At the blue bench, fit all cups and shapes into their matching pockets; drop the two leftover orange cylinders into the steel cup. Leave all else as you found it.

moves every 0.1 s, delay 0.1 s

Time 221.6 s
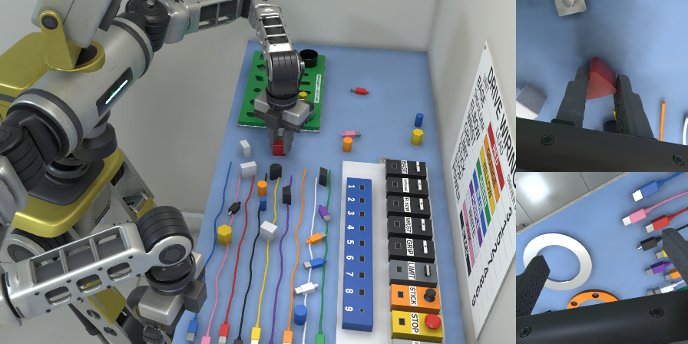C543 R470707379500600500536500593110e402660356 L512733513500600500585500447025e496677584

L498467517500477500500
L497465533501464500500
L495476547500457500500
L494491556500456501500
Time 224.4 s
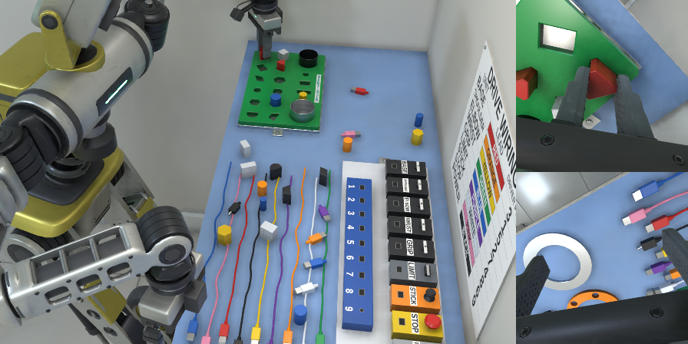C543 R470707379500600500536500593110e402660356 L503730606500600500461500592025e434656608

hold
L500500500500500500510
L500498500500500500508
L500489500
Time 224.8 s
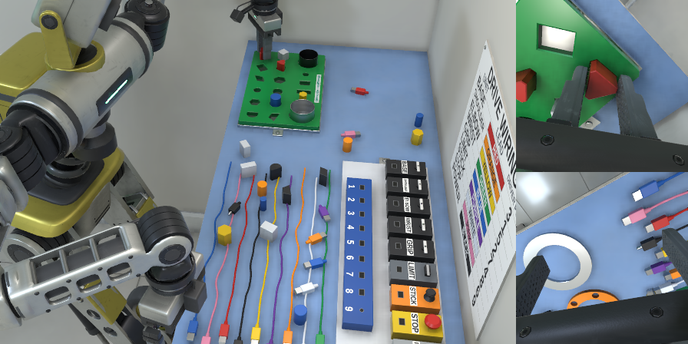C543 R470707379500600500536500593110e402660356 L503731606500600500461500592035e434656608

L500476499
L499461495500503500500e493500499
L499453488501507501496
L497466469502515502500
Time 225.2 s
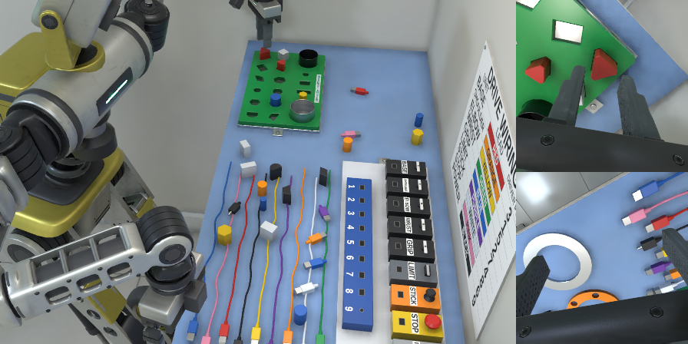C543 R470707379500600500536500593110e402660356 L503718605500600500464500593029e432655608

L494485450503523503500
L493496440503526503500
L493499438503527503500
L492501438503527504500e532509503
